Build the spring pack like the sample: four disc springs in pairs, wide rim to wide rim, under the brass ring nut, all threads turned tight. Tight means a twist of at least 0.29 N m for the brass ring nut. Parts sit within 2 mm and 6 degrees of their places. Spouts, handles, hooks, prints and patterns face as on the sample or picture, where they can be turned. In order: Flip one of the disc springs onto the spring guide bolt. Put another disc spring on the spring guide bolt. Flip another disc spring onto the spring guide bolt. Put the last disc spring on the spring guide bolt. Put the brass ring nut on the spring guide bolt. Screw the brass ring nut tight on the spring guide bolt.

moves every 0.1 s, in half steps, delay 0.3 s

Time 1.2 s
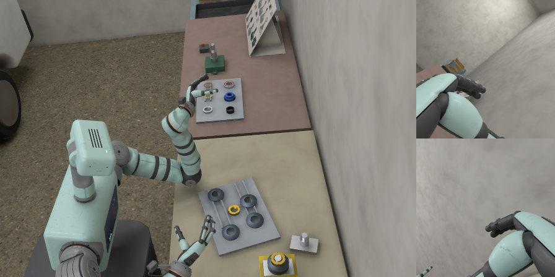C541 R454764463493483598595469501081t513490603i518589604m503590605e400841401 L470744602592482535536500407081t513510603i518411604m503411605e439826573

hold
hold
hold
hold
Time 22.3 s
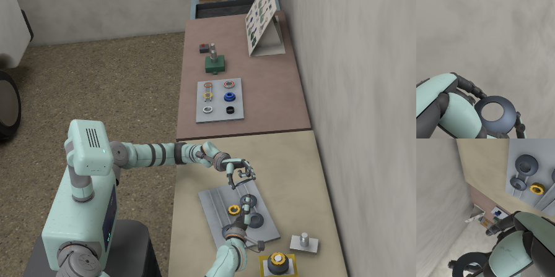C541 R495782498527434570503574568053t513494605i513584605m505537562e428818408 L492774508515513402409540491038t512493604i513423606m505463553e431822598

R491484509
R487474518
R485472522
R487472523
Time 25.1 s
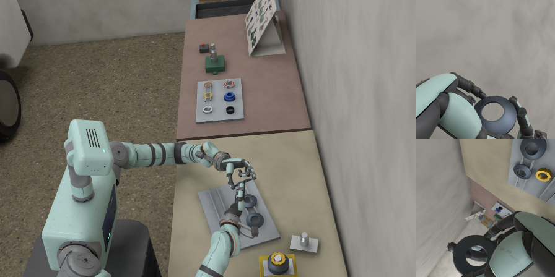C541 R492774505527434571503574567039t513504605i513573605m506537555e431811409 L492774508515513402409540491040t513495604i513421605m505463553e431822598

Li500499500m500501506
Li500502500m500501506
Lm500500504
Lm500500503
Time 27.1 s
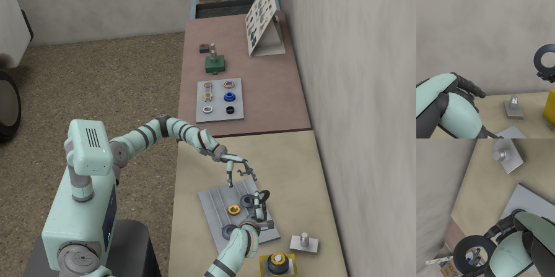C541 R505788500513475596527594521039t512504605i513573605m506537553e436797409 L492806537518562423402516489050t513504604i513418605m505464562e416805624

R523516493466500483500 L500540527519494511500
R523516493466500483500t502512500m500501499 L500522513512496508500
R520516494468500483500 L498504504
R520516494468500483500
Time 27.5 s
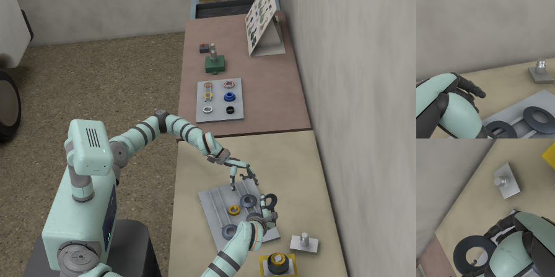C541 R511793499511498599538592498039t512504605i513573605m506537553e439791413 L493822548514579440401505484050t513504604i512418605m505464562e414802626

R520516494468500484500
R520516494468500484500
R522516495468500483500
R522516495467500482500
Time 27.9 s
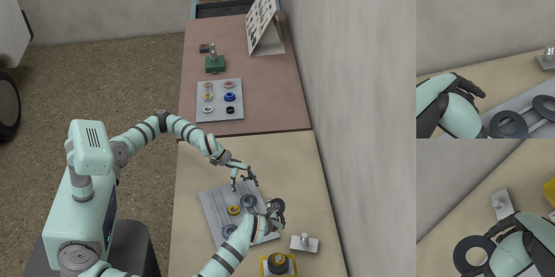C541 R516798498511519598549584478039t513504605i513573605m506538552e441786417 L493826550512582444402502482050t513504604i512418605m505464562e414801625

R520516496466500483500
R520516496468500483500
R520518494468500483500
R520518494468502484500
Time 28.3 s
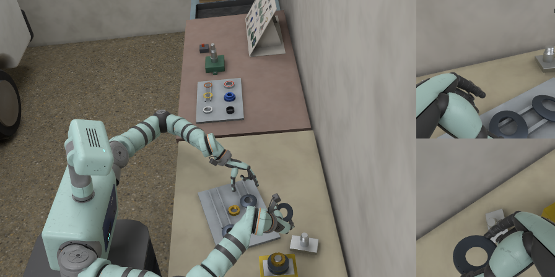C541 R522804497515544589560567457039t513504605i513573605m506538552e443783422 L493825550512582444402502482050t513504604i512418605m505464562e415801625

R520518494468502484500
R520516496468500483500
R520516496468498483500
R520518496468500483500
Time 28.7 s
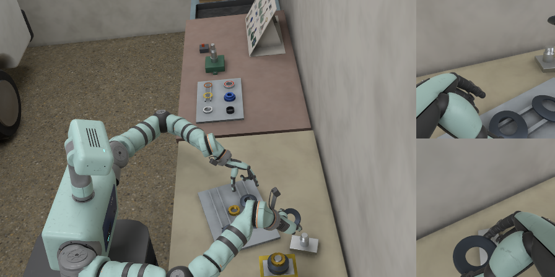C541 R528809495522562575568546442039t513504605i513573605m506538552e444781428 L493825550512582444402502482050t513504604i512418605m505464562e415801625

R520520496468500483500
R520522496468500483500
R515526496472500484500
R508530497482500491500t500512500
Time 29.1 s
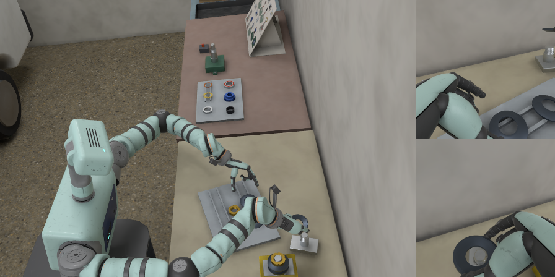C541 R533814494531575558573521434039t513504605i513573605m506538552e446781435 L493825550512582444402502482050t513504604i512418605m505464562e415801625

R502528496
R497516496
hold
hold
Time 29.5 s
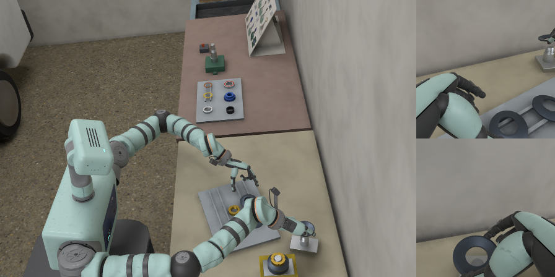C541 R538821494538582543574500433039t513504605i513573605m506538552e446783441 L493825550512582444402502482050t513504604i512418605m505464562e415801625

hold
hold
hold
R495496497
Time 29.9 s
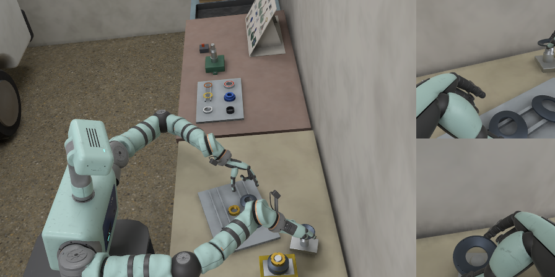C541 R538824493539582542574500433039t513504605i513573605m506538552e446785442 L493825550512582444402502482050t513504604i513418605m505464562e415801625

hold
R495494496
hold
R496496498
R496498498501500498500 L497498496
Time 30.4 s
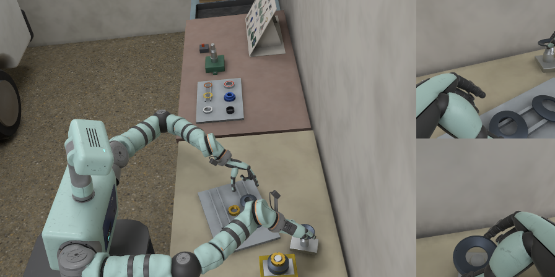C541 R538824493539582542574500433039t513504605i513573605m506538552e446785441 L493825550512582444402502482050t513504604i512418605m505464562e415801625

R495508496504500497500 L501510489
R495516493507500495500 L502520481
R495520493 L502528477
R495518496 L502530477
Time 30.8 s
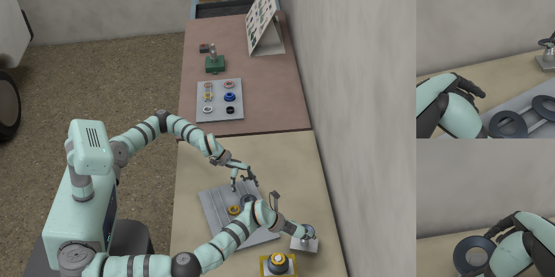C541 R538824493539581543574500433039t513504605i513573605m506538552e446785441 L493826550512582444402502482050t513504604i512418605m505464562e415801625

L501528485
R496498500 L498524495
L496520498
R496496498 L496516498
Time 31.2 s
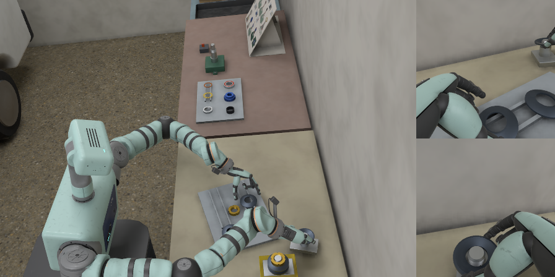C541 R537829493541580545574500433039t513504605i513573605m506538552e446788439 L494833545512582444402502482050t513504604i512418605m505464562e417807622

R497496496 L496508498
hold
L499498497
hold
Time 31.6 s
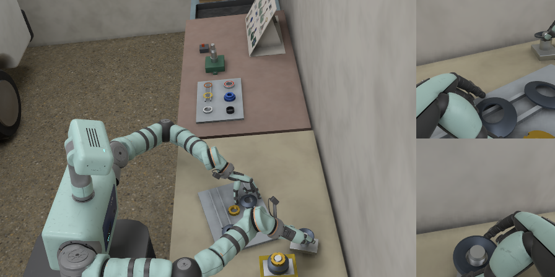C541 R537829493541580545574500433039t513504605i513573605m506538552e446788439 L494838545512582444402502482050t513504604i512418605m505464562e416810621

R496496498
R496498498
R496502500
R496508500
R496512498
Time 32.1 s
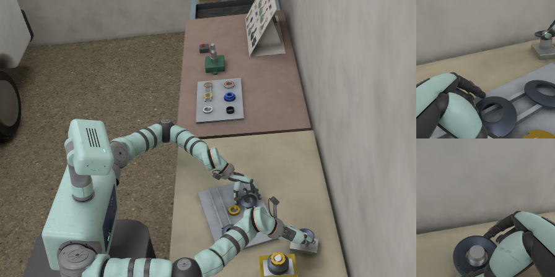C541 R537829493541580545574500433039t513504605i513573605m506538552e446788439 L494838545512582444402502482050t513504604i512418605m505464562e416811621

R496516498
R495520497
R495522496
R497518496
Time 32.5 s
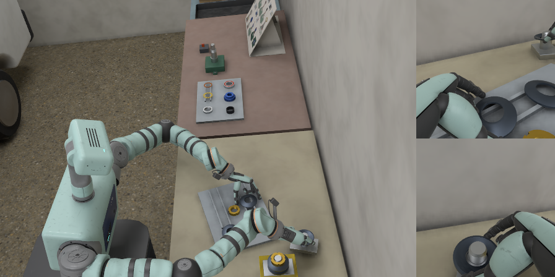C541 R537831493541580545574500433039t513504605i513573605m506538552e446789439 L494838545512582444402502482050t513504604i512418605m505464562e416811621

R496508498
R496500498
hold
hold
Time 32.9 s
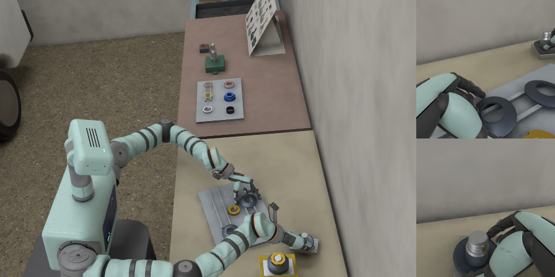C541 R537836493541579545574500433039t513504605i513573605m506538552e446792440 L494838545512582444402502482050t513504604i512418605m505464562e416811621

Rt500509500i500491500 Lt500496500i500503500
Rt500503500i500497500 Lt500491500i500508500
Rt500499500i500501500 Lt500488500i500512500
Rt500499500i500501500 Lt500495500i500504500
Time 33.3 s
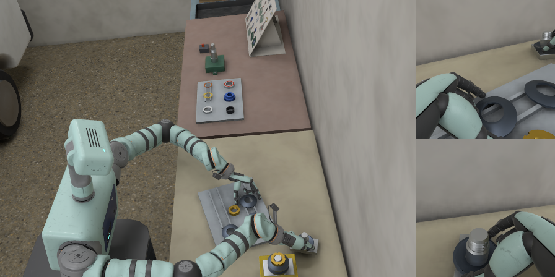C541 R537837493541579545574500433039t513504605i513573605m506538552e446793440 L494838545512582444402502482050t513503604i513418605m505464562e416811621

Rt500498500i500502500 Lt500493500i500506500m500500498
Rt500498500i500502500 Lt500489500i501510500m500500497
Rt500495500i500506500m500500502
Ri500506500m500499505 Lt501487500i501512500m500500497
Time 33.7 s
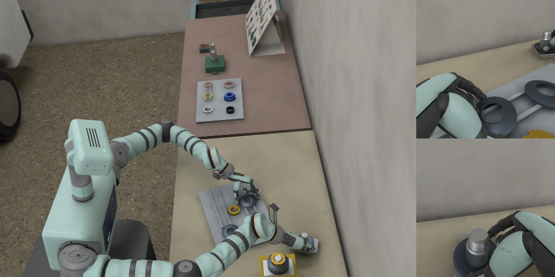C541 R537837493541579545574500433042t513502605i513575605m506538552e446793440 L494838545512582444402502482040t513496604i512425605m505464562e416811621

hold
Rt500498500m500500505 Lm500500497
Rm500500505
R496498498
Rm500500503 Lm500500498
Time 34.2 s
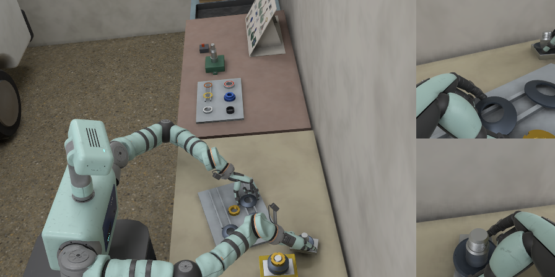C541 R537837493541579545574500433050t512497604i513582605m506537556e446793440 L494838545512582444402502482038t513495605i513425605m505464558e416811621

hold
R496492498 L496492498
R496472498e502482501 L498482499m500499498
R496450498 L498466499
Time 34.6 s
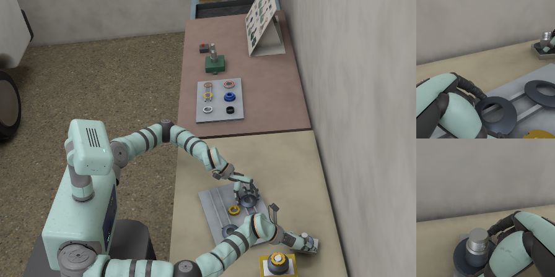C541 R537837493541579545574500433051t512496604i513582605m506537561e446793440 L494838545512582444402502482038t513495605i513425605m505464556e416811621

R493434497502500501500 L497440496
R487424494507500503500 L503420488
R478424485516500508500 L526430464500498500500
R470434479525500512500 L547454439500496500500
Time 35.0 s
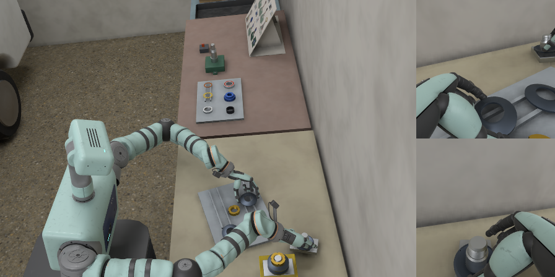C541 R537832493541579545574500433051t512496604i513582605m506537562e446789439 L494835545512582444402502482039t513495605i513425605m505463553e417809622

R466442475531500515500e489474446 L560474422500494500500
R463448475533500518500 L563488420500494500500
R460448476533500518500 L564492418501494498500
R458448477534498517500 L562492419501492498500
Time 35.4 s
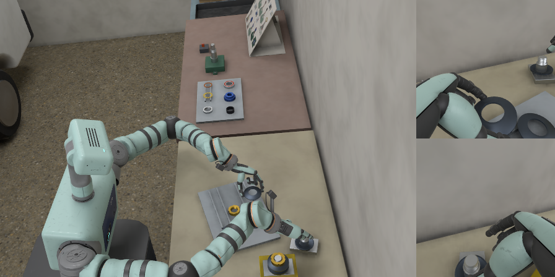C541 R533816491537576554573512433051t512496604i513582605m506537562e445782431 L500821538513582444402502481039t513495605i513425605m505463553e427804615

R459448476534498517500 L562492419499492497500
R460448476533500518500 L564494418499492497500
R461452479533500518500 L564494418501492498500
R461454479533498518500 L562496421501494498500
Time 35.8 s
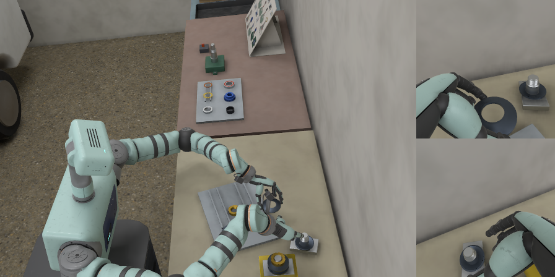C541 R525805486527564571570537439051t512496604i513582605m506537562e441778418 L515820521515582445403501476039t513495605i513425605m505463553e441805596

R460458476533498518500 L554500430499494497500
R459462478533500518500 L542504445499494497500
R460468481532500516500 L524516469
R460472481532498516500 L507524490
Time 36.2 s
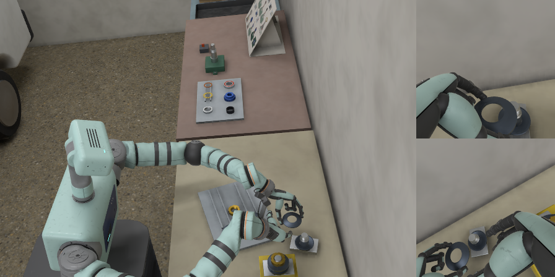C541 R516794482520548586564560452051t512496604i513582605m506537562e437777408 L530819503517582446404501472039t513495605i513425605m505463553e450801573

R463478484530498517500 L499518502
R469482487526500515500
R481488493516500508500
hold
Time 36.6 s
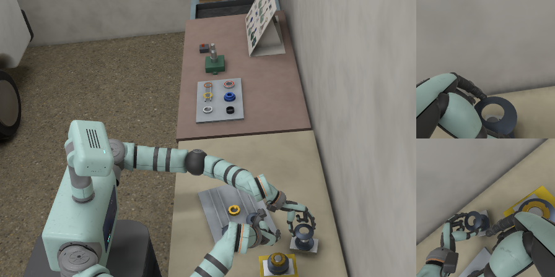C541 R508787477515527595555578469051t512496604i513582605m506537562e431778399 L537823494519582446405502469039t513495605i513425605m505463553e451799561

hold
hold
hold
hold
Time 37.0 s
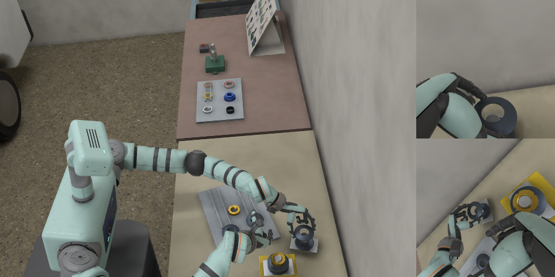C541 R504784475513516598549584480051t512496604i513582605m506537562e428780395 L537824494519582446405502469039t513495605i513425605m505463553e451800561

R497498505 L496496503
hold
hold
R496498503 L497506505496500498500
L498516508493500497500
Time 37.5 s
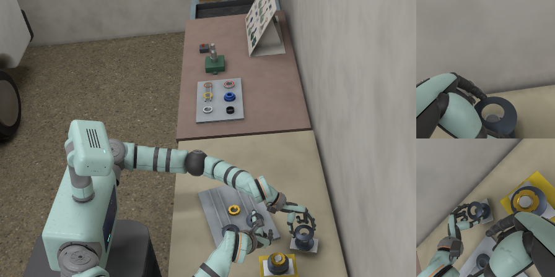C541 R504784475513516598549584480051t512496604i513582605m506537562e428780396 L537824495519582446405502469039t513495605i513425605m505463553e450800561

L498522508488500497500
L497524505485500495500
L496524505483500494500
L496520505483500494500
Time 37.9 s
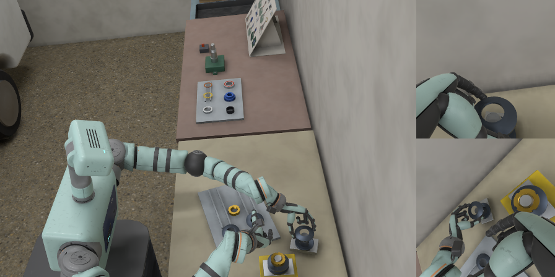C541 R504785475513516598549584480051t512496604i513582605m506537562e428780396 L537826495520580444405503469039t513495605i513425605m505463553e450802562

L496510503
hold
hold
hold
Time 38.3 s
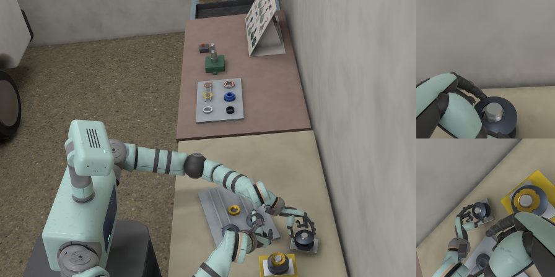C541 R504785475513516598549584480051t512496604i513582605m506537562e428780396 L538831496524572435405503469039t513495605i513425605m505463553e448809566

L496500500
L494504499502500501500
L496502500
L498498499
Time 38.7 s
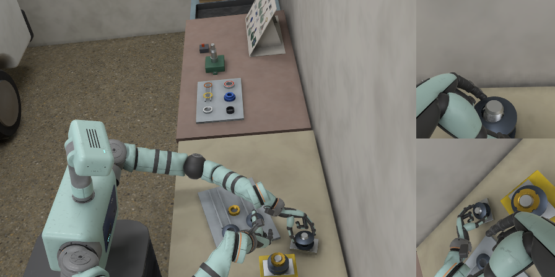C541 R504784475513516598549584480051t512496604i513582605m506537562e428780396 L538832496524571434405503469039t513495605i513425605m505463553e448809566

hold
L496496500502500501500
L496500500507500503500
L498502499513500504500
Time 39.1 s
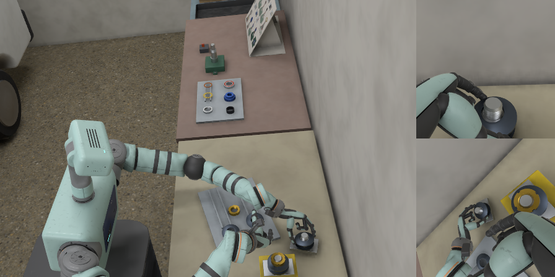C541 R504785475513516598549584480051t512496604i513582605m506537562e428780396 L538833495523572435405503469039t513495605i513425605m505463553e448809565

L498502499517500506500
R497496501 L496504500515500505500
L496504500510500503500
L496504503
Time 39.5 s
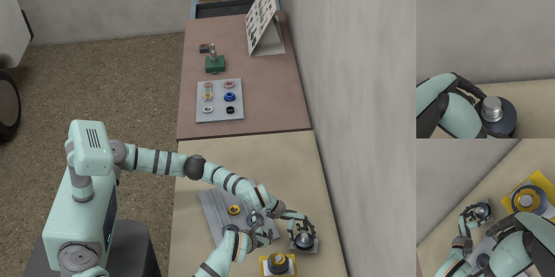C541 R504785475513516598549584479051t512496604i513582605m506537562e428780396 L538834495521577440405502469039t513495605i513425605m505463553e448808563

L496502503
L496498503
hold
hold
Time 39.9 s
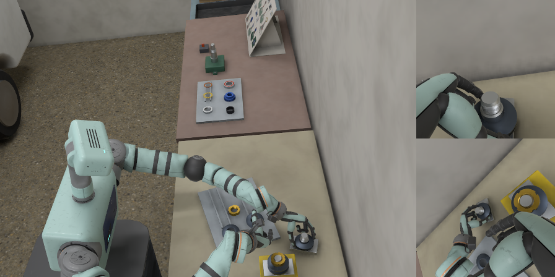C541 R504784475513516598549584480051t512496604i513582605m506537562e428780396 L537836495520581445405502469039t513495605i513425605m505463553e449806560

L496498503t500491500i500509500
Lt500497500i500503500
L496498503t500501500i500499500
L496496503t500501500i500499500
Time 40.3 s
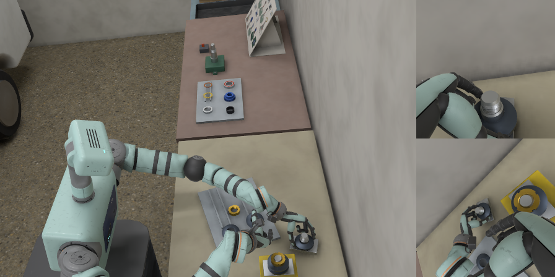C541 R504784475513516598549584480051t512496604i513582605m506537562e428780396 L537836495520581445405502469039t513495605i513425605m505463553e449807560

L497480501t500502500i500498500
L497462501t500502500i500498500
L496446503t500506500i500495500m500500501e509470500
L495436502t500506500i500495500m500501505
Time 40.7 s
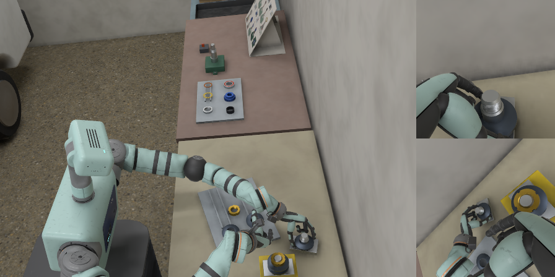C541 R504784475513516598549584480051t512496604i513582605m506537562e428780396 L537836495520581445405502469041t513497605i512424605m505463553e449807560

L495442502m500502506
L497456501m500501506
L497476501m500500505
Lm500499503
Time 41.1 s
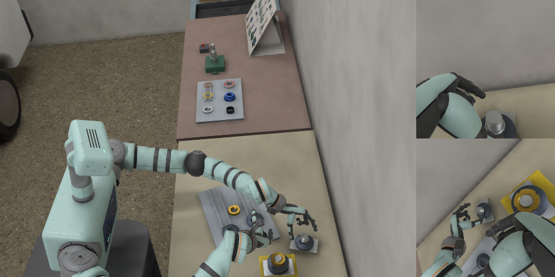C541 R504784475513516598549584480051t512496604i513582605m506537562e428780396 L537825495520581445405502469049t513503605i512418605m505464556e450802562

Lm500499502
hold
hold
Lt500501500i500499500
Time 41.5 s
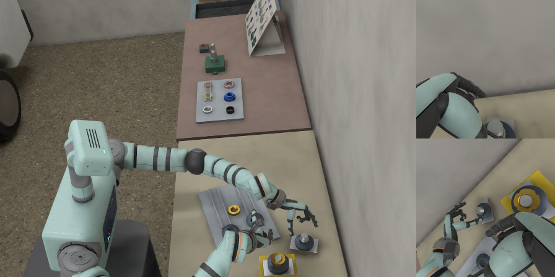C541 R504784475513516598549584480051t512496604i513582605m506537562e428780396 L537821495520581445405502469050t513504605i512418605m505464561e451799561

Lt500503500i500497500
Lt500505499i500495499
Lt500505499i501495499
Lt500504499
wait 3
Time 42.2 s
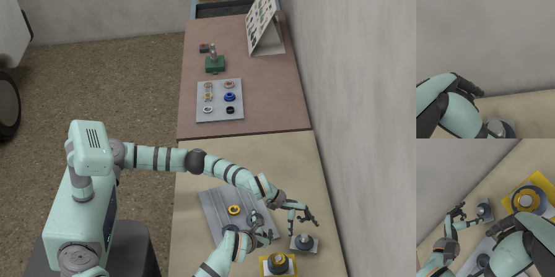C541 R504784475513516598549584480051t512496604i513582605m506537562e428780396 L537821495520581445405502469057t513508604i512413605m505463562e451799561

L482498505504502500500t500498501i499503501
L467500508511504501500t500493501i499508501
L447502512516506503500t500490498i499512496
L432504516520508505500t500488494i500512491
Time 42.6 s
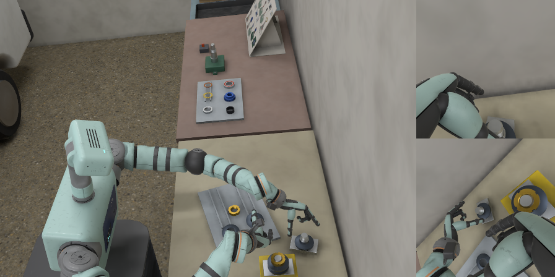C541 R504784475513516598549584480051t512496604i513582605m506537562e428780396 L537821495520581445405502469061t513510603i513411604m505463562e451799561

L425506517524510505500i501511487
L421508517526510506500i501509490e496500531
L421506517526510506500t497502492i501510495e498496528
L421506517526510506500i501509499e498496523
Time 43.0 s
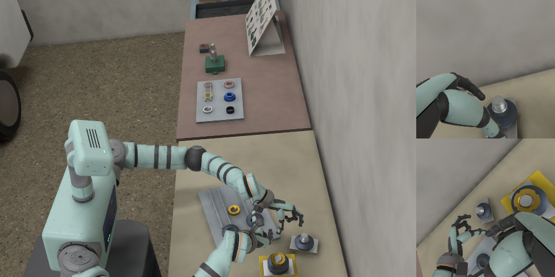C541 R504784475513516598549584480051t512496604i513582605m506537562e428780396 L527822497516587454404504473044t512501602i512425601m505463562e450802568

L421508515526510506500t499501488i501505500
L421508515526510506500t500494492i501504500
L421508517525510508500t500490495i500503500
L419510516527510509500t501490498i500502500
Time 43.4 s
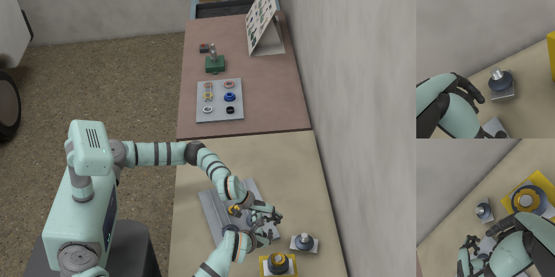C541 R504784475513516598549584480051t512496604i513582605m506537562e428780396 L507825502510596473402505482029t513493597i514439592m505463562e449802575

L421508517528510507500t500495499
L421508515526510506500
L424508514526510506500t500499500
L429506514523510507500i500501500
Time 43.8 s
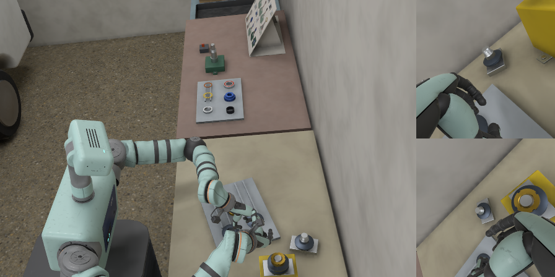C541 R504784475513516598549584480051t512496604i513582605m506537562e428780396 L490828506504600491401504491018t514483591i514442592m505463562e448800579

L444504511517506506500t500499499i500503499m500500499
L463502509513504504500t500498500i499500500m500500501
L480498504i500499500m500500501
hold
